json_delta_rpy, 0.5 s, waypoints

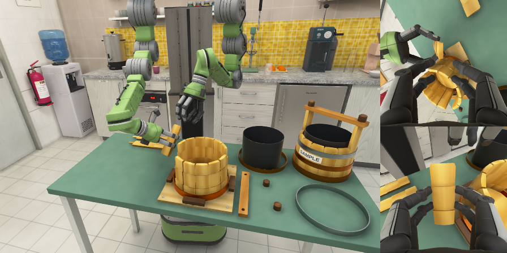R 385 -58 937, -57 56 -60, 67 74 5, 39, tips 18 -27 146, 18 27 146, -18 27 146, -18 -27 146. L 355 13 1019, 33 -31 -89, -63 64 -45, 34, tips 19 25 147, 18 -25 147, -18 -25 147, -18 25 147. Base. Camera 1169 96 1370, -90 -8 -43, -7 100 -4

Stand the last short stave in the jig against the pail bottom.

{"right": {"position": {"x": -13.0, "y": 7.2, "z": 6.2}, "rotation": {"roll": 2.6, "pitch": 6.9, "yaw": -1.9}, "grip": 0.19, "thumb": {"thumb_x": 0.0, "thumb_y": 7.1, "thumb_z": -1.8}, "index": {"index_x": 0.0, "index_y": -12.2, "index_z": -3.0}, "middle": {"middle_x": 0.0, "middle_y": -11.3, "middle_z": -2.5}, "ring": {"ring_x": 0.0, "ring_y": 13.2, "ring_z": -3.0}}, "left": {"position": {"x": -22.1, "y": -24.4, "z": -2.6}, "rotation": {"roll": -2.7, "pitch": -1.6, "yaw": 0.0}, "thumb": {"thumb_x": 0.0, "thumb_y": 0.1, "thumb_z": 0.0}, "index": {"index_x": 0.0, "index_y": -0.1, "index_z": 0.0}, "middle": {"middle_x": 0.0, "middle_y": -0.1, "middle_z": -0.1}, "ring": {"ring_x": 0.0, "ring_y": 0.1, "ring_z": -0.1}}, "base": {"forward": 0.8, "left": -0.5, "turn_left": 0.0}}
